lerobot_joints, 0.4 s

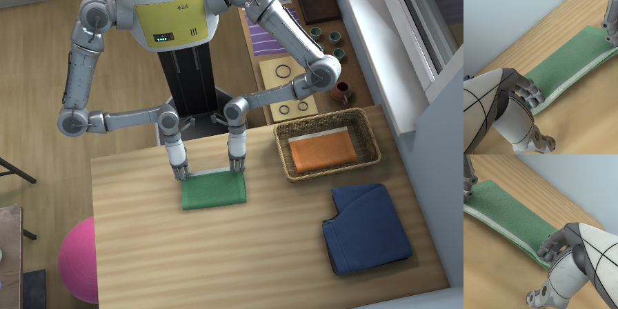R joints 35 37 -87 119 -5 -85 99, 469 -73 27, 5 2 -100, 100 -1 5, 62, tips 12 12 134, 25 90 135, 7 91 135, -12 90 131. L joints 55 48 -111 121 -4 -70 117, 478 124 26, 5 -4 -100, -99 11 -5, 61, tips 12 -12 134, 25 -89 135, 6 -89 135, -11 -90 131. Torso joints 822. Base. Camera 1072 62 1534, -38 4 -92, 18 98 -4
{"right_j1.pos": 35.2, "right_j2.pos": 37.3, "right_j3.pos": -87.1, "right_j4.pos": 119.3, "right_j5.pos": -4.8, "right_j6.pos": -85.2, "right_j7.pos": 99.1, "right_grip.pos": 59, "right_thumb_x.pos": 12.3, "right_thumb_y.pos": 12.2, "right_thumb_z.pos": 134.0, "right_index_x.pos": 25.0, "right_index_y.pos": 89.7, "right_index_z.pos": 135.1, "right_middle_x.pos": 6.5, "right_middle_y.pos": 90.6, "right_middle_z.pos": 135.1, "right_ring_x.pos": -11.6, "right_ring_y.pos": 90.3, "right_ring_z.pos": 131.1, "left_j1.pos": 55.4, "left_j2.pos": 48.3, "left_j3.pos": -111.3, "left_j4.pos": 121.2, "left_j5.pos": -4.3, "left_j6.pos": -70.1, "left_j7.pos": 116.8, "left_grip.pos": 59, "left_thumb_x.pos": 12.3, "left_thumb_y.pos": -12.3, "left_thumb_z.pos": 134.3, "left_index_x.pos": 24.8, "left_index_y.pos": -89.3, "left_index_z.pos": 135.2, "left_middle_x.pos": 6.4, "left_middle_y.pos": -89.2, "left_middle_z.pos": 135.1, "left_ring_x.pos": -11.4, "left_ring_y.pos": -90.1, "left_ring_z.pos": 131.5, "t1.pos": 822.5, "forward.pos": 0.0, "left.pos": 0.0, "turn_left.pos": 0.0}

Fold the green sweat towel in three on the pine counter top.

{"right_j1.pos": 34.9, "right_j2.pos": 37.2, "right_j3.pos": -87.3, "right_j4.pos": 118.8, "right_j5.pos": -4.8, "right_j6.pos": -84.8, "right_j7.pos": 99.1, "right_grip.pos": 59, "right_thumb_x.pos": 12.1, "right_thumb_y.pos": 12.1, "right_thumb_z.pos": 134.0, "right_index_x.pos": 24.9, "right_index_y.pos": 89.5, "right_index_z.pos": 136.0, "right_middle_x.pos": 6.5, "right_middle_y.pos": 89.9, "right_middle_z.pos": 135.3, "right_ring_x.pos": -11.6, "right_ring_y.pos": 90.5, "right_ring_z.pos": 131.1, "left_j1.pos": 55.1, "left_j2.pos": 48.2, "left_j3.pos": -111.3, "left_j4.pos": 120.8, "left_j5.pos": -4.5, "left_j6.pos": -69.8, "left_j7.pos": 116.8, "left_grip.pos": 59, "left_thumb_x.pos": 12.1, "left_thumb_y.pos": -12.1, "left_thumb_z.pos": 134.3, "left_index_x.pos": 24.8, "left_index_y.pos": -89.5, "left_index_z.pos": 135.3, "left_middle_x.pos": 6.4, "left_middle_y.pos": -89.5, "left_middle_z.pos": 135.3, "left_ring_x.pos": -11.4, "left_ring_y.pos": -90.3, "left_ring_z.pos": 131.5, "t1.pos": 822.0, "forward.pos": 0.0, "left.pos": 0.0, "turn_left.pos": 0.0}
